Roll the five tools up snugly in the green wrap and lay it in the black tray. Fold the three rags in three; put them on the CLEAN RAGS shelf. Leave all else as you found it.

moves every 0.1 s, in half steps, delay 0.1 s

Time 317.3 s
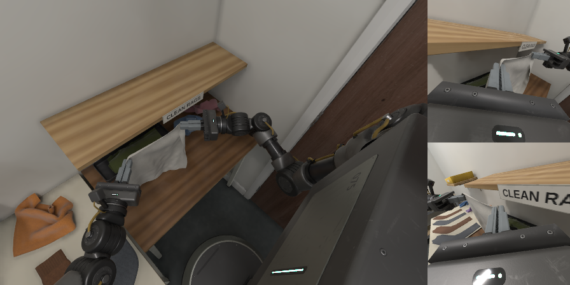C556 R485646363401503490490500599002e589657322 L449646324502504600600500498002e426610207

hold
hold
hold
hold
hold
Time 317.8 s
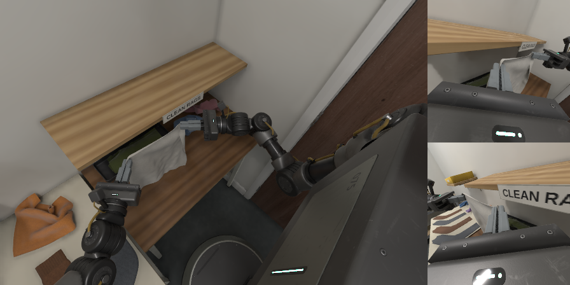C556 R485646363401503490490500599002e589657322 L449646324502504600600500498002e426610207

hold
hold
hold
hold
hold
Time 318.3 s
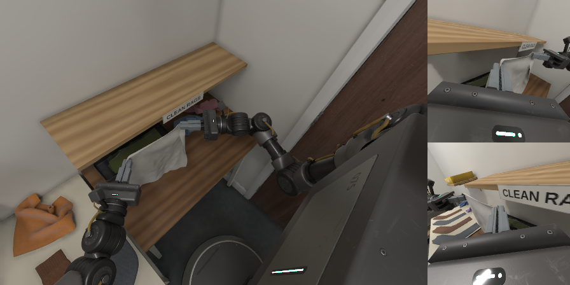C556 R485646363401503490490500599002e589657322 L449646324502504600600500498002e426610207

hold
hold
hold
hold
R504508500502502498500 L504492502
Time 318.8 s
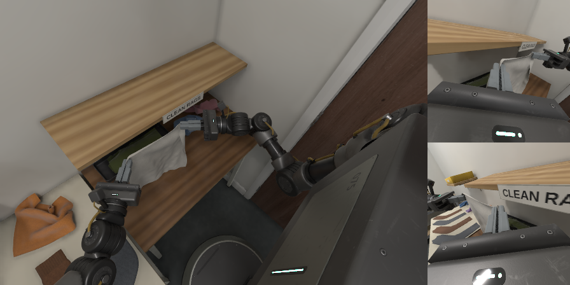C556 R485646363401503490490500599002e589657322 L449646324502504600600500498002e426610207

R506520495502504496500 L509480507
R505532491502504496500 L518466514
R507540487501504494500e505506469 L524458518502500500500
R504544481499504494500 L528454521504500500500
R502544476499506494500 L529452523e495488525
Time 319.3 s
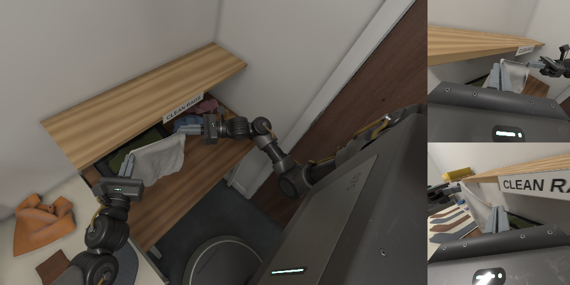C556 R485653361400506492492500600002e590658316 L452640327501503600600500498002e425608210

R497542470501506494500 L528454521e495488527
R495538466501506494500 L528452521502500500500e496488524
R492536461501506494500 L530454519e498490524
R490532457499506494500 L528454519504500500500
R490530459499506494500 L526460517
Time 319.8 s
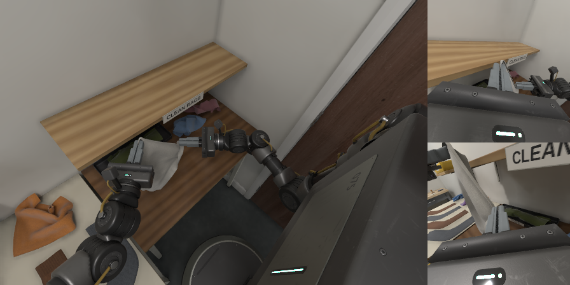C556 R484663352401511497497500600002e590660304 L460628332501502600600500499002e424605216

R493524467499506494500 L522466516
R496522476 L515470511
R498518484502504496500 L509476507
R501514492
hold
